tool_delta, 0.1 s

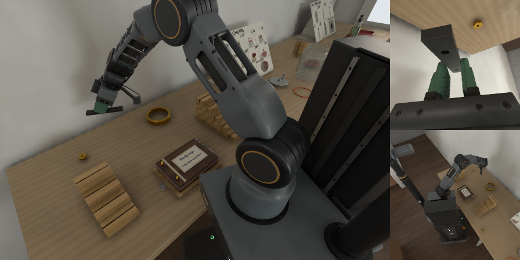R -343 423 590, -56 82 -12, 21 0 -98, 21. Base. Camera 1445, 0 67 74, 100 1 0

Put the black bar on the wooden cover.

R501499498500500500479 B452501468
